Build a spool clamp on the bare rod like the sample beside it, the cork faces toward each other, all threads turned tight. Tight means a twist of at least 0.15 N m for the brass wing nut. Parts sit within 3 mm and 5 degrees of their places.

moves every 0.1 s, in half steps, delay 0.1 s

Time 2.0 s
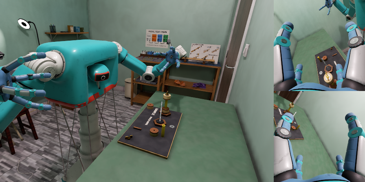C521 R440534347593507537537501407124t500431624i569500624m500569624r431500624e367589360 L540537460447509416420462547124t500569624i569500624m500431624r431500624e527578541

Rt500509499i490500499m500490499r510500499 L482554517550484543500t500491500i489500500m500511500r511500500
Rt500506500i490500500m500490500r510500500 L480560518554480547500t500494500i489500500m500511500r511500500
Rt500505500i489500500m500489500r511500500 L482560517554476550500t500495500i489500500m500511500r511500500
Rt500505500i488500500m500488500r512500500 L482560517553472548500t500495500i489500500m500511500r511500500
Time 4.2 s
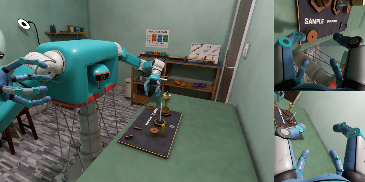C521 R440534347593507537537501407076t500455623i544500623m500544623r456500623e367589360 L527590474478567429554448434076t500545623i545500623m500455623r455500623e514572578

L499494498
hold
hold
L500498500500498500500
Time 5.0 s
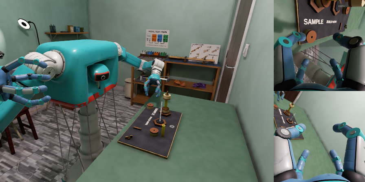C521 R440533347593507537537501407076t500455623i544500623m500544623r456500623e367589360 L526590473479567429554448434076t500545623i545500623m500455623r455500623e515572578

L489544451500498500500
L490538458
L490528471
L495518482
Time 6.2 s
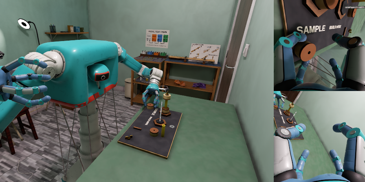C521 R440533347593507537537501407076t500455623i544500623m500544623r456500623e367589360 L524602461480567428555447435068t500541623i541500623m500459623r459500623e515581568

L498494501t500487500i488500500m500512500r512500500
Lt500488500i500500499m500500499r512500500
L500494500t500499499i496500499m500504499r502500499
L500490500500498500500t500500498i490500497m500510497r504500498
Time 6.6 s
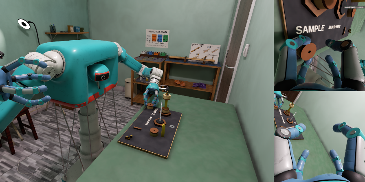C521 R440533347593507537537501407076t500455623i544500623m500544623r456500623e367589360 L524601461480567428555447435044t500524624i533500624m500467624r473500623e516581568

L499468498502496499500t500500498i488500497m500512497r504500497
L498442492504490500500
L498428476512472500500t500498499
L498430460517452502500r501500500
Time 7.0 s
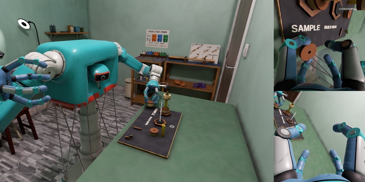C521 R440533347593507537537501407076t500455623i544500623m500544623r456500623e367589360 L524595460483568429557448437043t500524622i532500623m500468623r478500621e518578567

L496442449518440504500
L495454447515436503500
L495460447512434500500
L497462446508434498500
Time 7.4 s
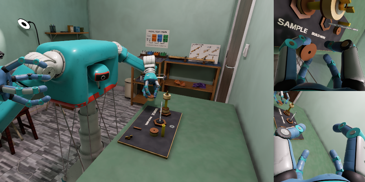C521 R440533347593507536536501407076t500455623i544500623m500544623r456500623e367589360 L524583450509576436579456458042t500523621i532500623m500468623r479500621e528574550

L495464447505434497500e523468374
L494464446502432495500e525436378
L495464447498434492500e520416385
L495464447494434490500e510404388
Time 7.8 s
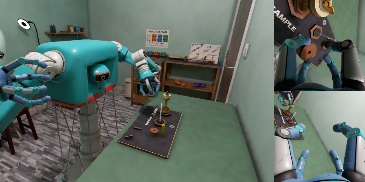C521 R440533347593507536536501407076t500455623i544500623m500544623r456500623e367589360 L523576439539578451589455498042t500523621i532500623m500468623r479500621e533566524

L495466447491436489500e494404388
L495466447490438487500e481410394
L497472458490450487500e476432417
L497478470490464490500e479444443
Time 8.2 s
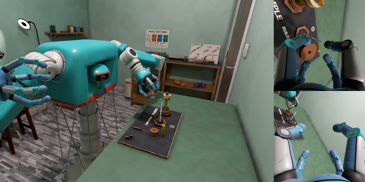C521 R440533347593507536536501407076t500455623i544500623m500544623r456500623e367589360 L523569428564571472575448541042t500523621i532500623m500468623r479500621e533546500

L498488485494480494500e487464468
hold
hold
hold
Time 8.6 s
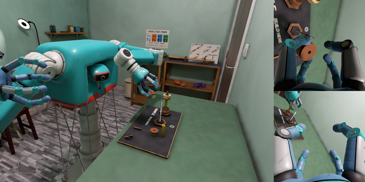C521 R440533347593507536537501407076t500455623i544500623m500544623r456500623e367589360 L523566424572566481564447555042t500523621i532500623m500468623r479500621e529538492

hold
hold
hold
hold
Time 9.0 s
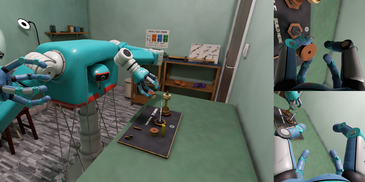C521 R440533347593507537537501407076t500455623i544500623m500544623r456500623e367589360 L523566425572567480564447555042t500523621i532500623m500468623r479500621e530538492

hold
hold
hold
hold
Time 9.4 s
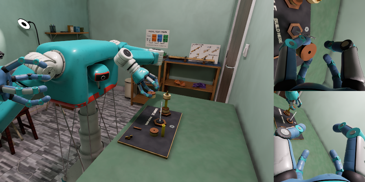C521 R440533347593507537537501407076t500455623i544500623m500544623r456500623e367589360 L523566425572567480564447555042t500523621i532500623m500468623r479500621e530538492

hold
hold
hold
hold
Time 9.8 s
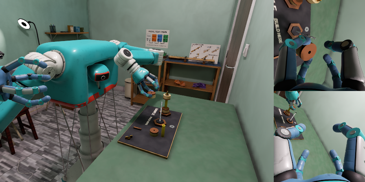C521 R440533347593507537537501407076t500455623i544500623m500544623r456500623e367589360 L523566425572567480564447555042t500523621i532500623m500468623r479500621e530538492

hold
hold
hold
hold
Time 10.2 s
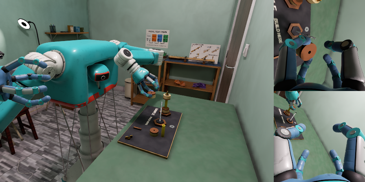C521 R440533347593507537537501407076t500455623i544500623m500544623r456500623e367589360 L523566425572567480564447555042t500523621i532500623m500468623r479500621e530538492

hold
L504498500
L528498493499500503500e510474513
L554500486500500504500e516456523
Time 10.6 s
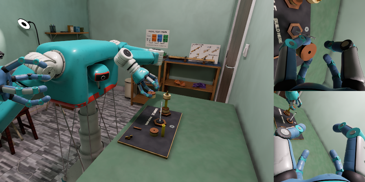C521 R440533347593507537537501407076t500455623i544500623m500544623r456500623e367589360 L523566424572567480564447555042t500523621i532500623m500468623r479500621e530538492

L563502485500500504500e511460519
L555508487500500504500e508480518
L531510494
L510510497
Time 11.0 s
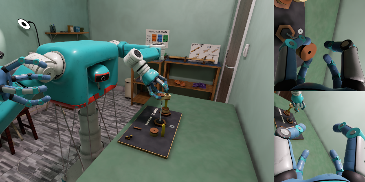C521 R440533347593507536536501407076t500455623i544500623m500544623r456500623e367589360 L536567421570569481566449555042t500523621i532500623m500468623r479500621e532531497

L497510499
L497506499
L498508501
L498508501
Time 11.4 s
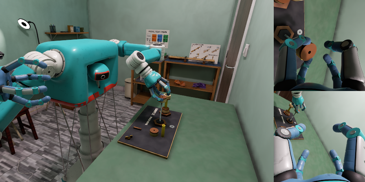C521 R440533347593507536536501407076t500455623i544500623m500544623r456500623e367589361 L537570421569569480566449555042t500523621i532500623m500468623r479500621e532532496

hold
L500500500
hold
hold
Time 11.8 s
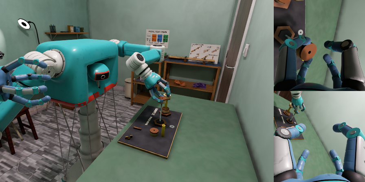C521 R440533347593507536536501407076t500455623i544500623m500544623r456500623e367589360 L537571421569569480566449555042t500523621i532500623m500468623r479500621e532533496

hold
hold
hold
hold
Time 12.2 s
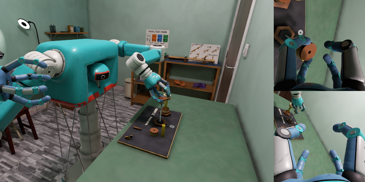C521 R440533347593507536537501407076t500455623i544500623m500544623r456500623e367589360 L537571421569569480566449555042t500523621i532500623m500468623r479500621e532533496

hold
L498524501
L498554501
L498574501
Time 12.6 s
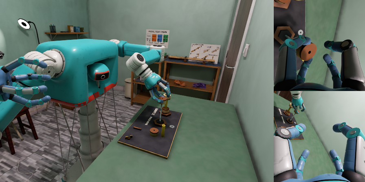C521 R440533347593507536537501407076t500455623i544500623m500544623r456500623e367589360 L537573421569569480566449555042t500523621i532500623m500468623r479500621e532534496

L498578501
L498578501
L498570501
L498550501
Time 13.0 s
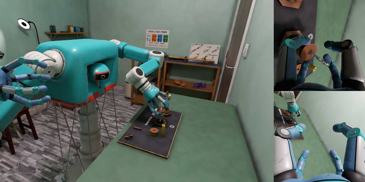C521 R440533347593507536536501407076t500455623i544500623m500544623r456500623e367589360 L537590421570569480566449555042t500523621i532500623m500468623r479500621e531544496

L497528499
L498512501
L498502501501500502500
hold
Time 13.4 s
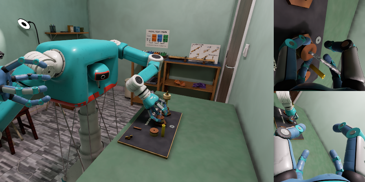C521 R440533347593507536536501407076t500455623i544500623m500544623r456500623e367589360 L537598421570569480566449555042t500523621i532500623m500468623r479500621e530548496

hold
hold
hold
hold
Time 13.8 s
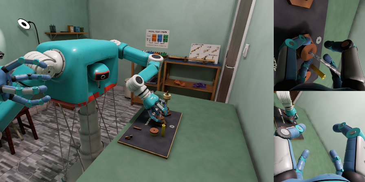C521 R440533347593507536537501407076t500455623i544500623m500544623r456500623e367589360 L537598421569570481567449555042t500523621i532500623m500468623r479500621e530548496

hold
hold
hold
hold
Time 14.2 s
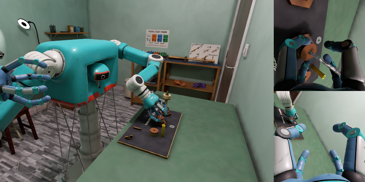C521 R440533347593507536536501407076t500455623i544500623m500544623r456500623e367589360 L537598421569570481567449555042t500523621i532500623m500468623r479500621e530548496

hold
hold
hold
hold
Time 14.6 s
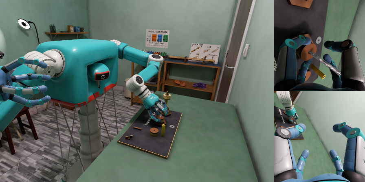C521 R440533347593507536536501407076t500455623i544500623m500544623r456500623e367589360 L537598421569570481567449555042t500523621i532500623m500468623r479500621e530548496

hold
hold
hold
hold
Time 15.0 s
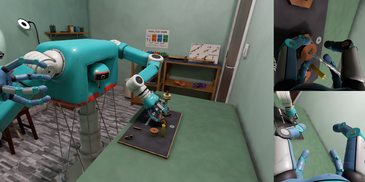C521 R440533347593507536536501407076t500455623i544500623m500544623r456500623e367589360 L537598421569570481567449555042t500523621i532500623m500468623r479500621e530548496

hold
hold
hold
hold
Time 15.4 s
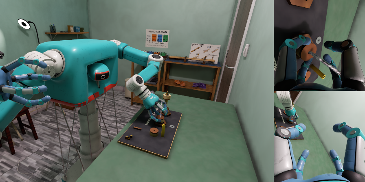C521 R440533347593507536536501407076t500455623i544500623m500544623r456500623e367589360 L537598421569570481567449555042t500523621i532500623m500468623r479500621e530548496

hold
L500498500t500502500i491500497m500509497r498500500
L500496500t500509502i499500499m500501499r490500502
L501496502t500518502i508500500m500492500r481500502
L503496501t500519502i512500500m500488500r479500502
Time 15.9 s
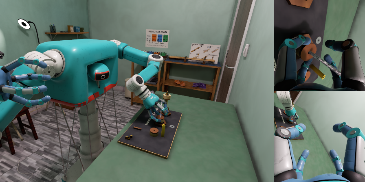C521 R440533347593507536536501407076t500455623i544500623m500544623r456500623e367589360 L537598421569570481567449555048t500528622i533500623m500467623r474500622e530548496

L502496499i512500500m500488500
Lt500507500i508500500m500492500
L500494500i503500500m500497500
L497492502
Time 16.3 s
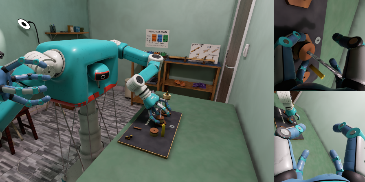C521 R440533347593507536536501407076t500455623i544500623m500544623r456500623e367589360 L537597421569570481567449555076t500545623i545500623m500455623r456500623e530548496

L479474507
L459452512e502476492
L444424515e502460487
L444410506
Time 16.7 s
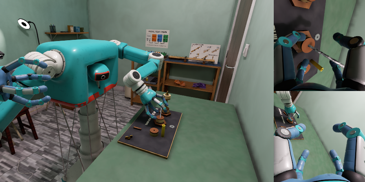C521 R440533347593507537537501407076t500455623i544500623m500544623r456500623e367589360 L531591423569570481567449555077t500545623i545500623m500455623r456500623e531545496

L464424465498504497500
L486452418499510494500
L499484393499514494500
L502508391499514494500
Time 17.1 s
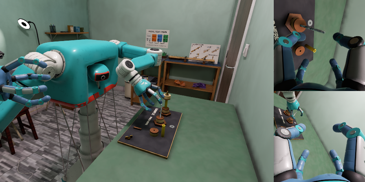C521 R440533347593507536536501407076t500455623i544500623m500544623r456500623e367589360 L525577412570568477568448552077t500545623i545500623m500455623r456500623e527537488

L501534428497510495500
L498548469
L501536493
L501512497
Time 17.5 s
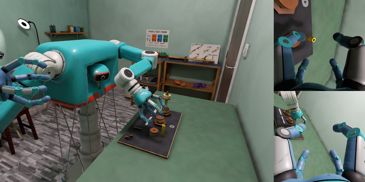C521 R440533347593507536536501407076t500455623i544500623m500544623r456500623e367589360 L525585399570566472569447549077t500545623i545500623m500455623r456500623e519541479

hold
L498498501
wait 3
L499498503
hold
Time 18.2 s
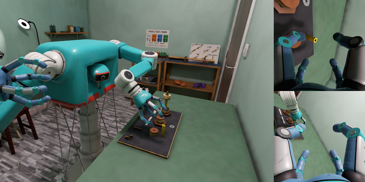C521 R440533347593507536537501407076t500455623i544500623m500544623r456500623e367589360 L525585399570565472569447549077t500545623i545500623m500455623r456500623e519541479

hold
L500498500
hold
L506506499500506500500t500492500i492500500m500508500r508500500
L520518495500516500500t500488500i488500500m500512500r512500500
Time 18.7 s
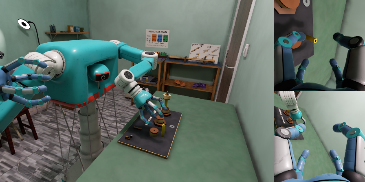C521 R440533347593507536536501407076t500455623i544500623m500544623r456500623e367589360 L525585399570565472569447549077t500545623i545500623m500455623r456500623e519541479

L524520498500518500500t500488500i488500500m500512500r512500500
L513510499t500488500i488500500m500512500r512500500
Lt500497499i496500499m500504499r504500499
Lt500493498i490500497m500510497r510500497
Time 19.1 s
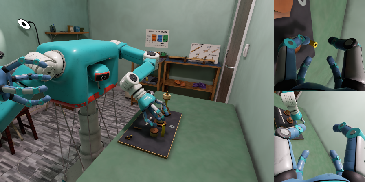C521 R440533347593507536537501407076t500455623i544500623m500544623r456500623e367589360 L529589398567566466574447542051t500532623i533500623m500467623r468500623e522543482

Lt500499500i498500500m500502500r501500500
Lt500496499i495500499m500505499r505500499
L505506497t500499501i500500501m500500501r500500501
L519520489t500499500i498500500m500502500r502500500
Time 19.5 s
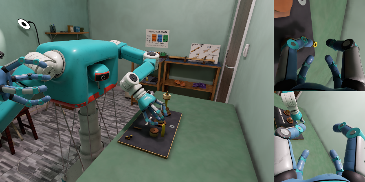C521 R440533347593507536536501407076t500455623i544500623m500544623r456500623e367589360 L529589398567566465574447542040t500527622i527500622m500473622r474500622e522543482

L525528488t500496499i493500498m500507498r507500498
L522524490t500499500i499500500m500501500r501500500
L513514495t500501501i502500501m500498501r498500501
L505504497
